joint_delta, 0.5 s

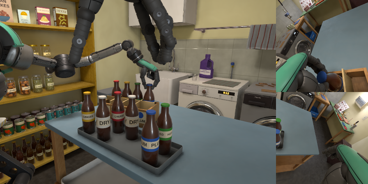R joints 122 83 -81 124 -91 90 -139, 400 -300 355, 0 0 -100, 100 0 0, 96, tips 15 -12 123, 21 106 124, 4 106 125, -13 107 122, -28 104 102. L joints 65 43 -42 79 59 -73 5, 637 272 174, 1 0 -100, -96 28 -1, 17, tips 14 -28 124, 24 -60 125, 5 -60 125, -10 -43 56, -22 -42 51. Torso joints 304. Base. Camera 359 -559 368, 25 94 -25, 97 -25 1

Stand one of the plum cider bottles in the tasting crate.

R501502501501501500500500 L505498501500500493502485t503481494i498512495m500508496r500500500l501500500 B500500500
